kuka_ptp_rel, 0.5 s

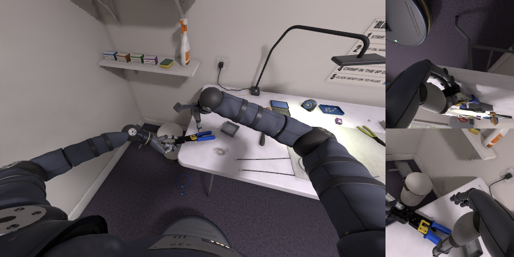R joints 73 15 -75 97 44 -81 55, 548 60 892, 0 0 -100, 92 39 0, 96, tips 15 -13 123, 21 106 124, 4 106 126, -13 107 122, -28 104 102. L joints 34 59 -58 101 -74 44 -30, 507 158 774, 54 -84 -11, 41 15 90, 13, tips 13 -32 124, 25 -59 125, 6 -60 125, -10 -43 55, -22 -42 51. Torso joints 616. Base. Head 9 49. Camera 128 12 1324, 65 10 -75, 15 -99 0

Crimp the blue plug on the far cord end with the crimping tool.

L: PTP_REL {A1 -3.83, A2 1.39, A3 -2.16, A4 4.11, A5 -15.40, A6 -13.40, A7 -3.75}
L: GRIP(0.0)
L: SET_middle({middle_x -0.1, middle_y 1.3, middle_z -1.1})
